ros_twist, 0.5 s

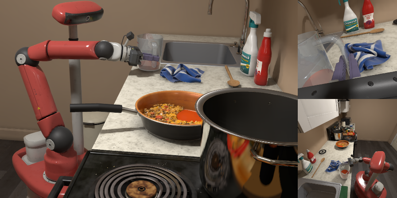R 248 377 984, 44 88 -17, 89 -45 -5, 9. Camera 1326 -572 1360, -71 60 -37, 64 77 3

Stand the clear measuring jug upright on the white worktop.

twist: {linear: {x: -0.001, y: 0.000, z: 0.000}, angular: {x: -0.01, y: -0.01, z: 0.00}}
gripper: {position: 0.033}
